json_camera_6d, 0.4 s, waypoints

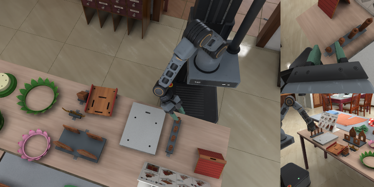R 208 116 1324, 54 77 33, -71 63 -30, 42. Base. Camera 2065, 0 -44 -90
{"arm": {"position": [0.208, 0.116, 1.324], "rotation": [0.443, 0.076, -0.893, -0.715, 0.632, -0.301], "gripper": 0.042}, "base": [0.000, 0.000, 0.000]}

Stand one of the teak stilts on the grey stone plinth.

{"arm": {"position": [0.220, 0.154, 1.372], "rotation": [0.449, 0.075, -0.891, -0.716, 0.627, -0.308], "gripper": 0.042}, "base": [0.000, 0.000, 0.000]}
